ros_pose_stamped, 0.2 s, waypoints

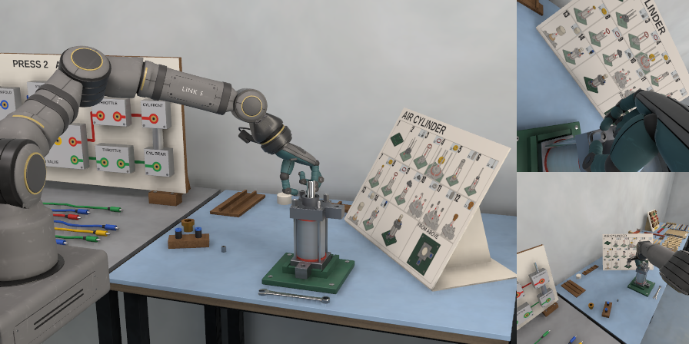R 523 -334 952, -15 -9 -99, 60 -80 -2, 9, tips 15 24 91, 15 53 92, 6 37 54. Base. Camera -849 -770 1414, 90 35 -27, 35 -94 -2
pose: {position: {x: 0.5234, y: -0.3344, z: 0.9520}, orientation: {x: 0.945, y: 0.314, z: -0.084, w: 0.019}}
gripper: {position: 0.0089}
thumb: {thumb_x: 0.0146, thumb_y: 0.0238, thumb_z: 0.0909}
index: {index_x: 0.0151, index_y: 0.0534, index_z: 0.0922}
middle: {middle_x: 0.0056, middle_y: 0.0372, middle_z: 0.0545}
base: {forward: 0.0000, left: 0.0000, turn_left: 0.000}

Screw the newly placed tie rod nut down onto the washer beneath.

pose: {position: {x: 0.5261, y: -0.3372, z: 0.9539}, orientation: {x: 0.815, y: 0.574, z: -0.074, w: 0.044}}
gripper: {position: 0.0094}
thumb: {thumb_x: 0.0147, thumb_y: 0.0240, thumb_z: 0.0905}
index: {index_x: 0.0150, index_y: 0.0542, index_z: 0.0923}
middle: {middle_x: 0.0056, middle_y: 0.0373, middle_z: 0.0594}
base: {forward: 0.0001, left: 0.0002, turn_left: 0.000}
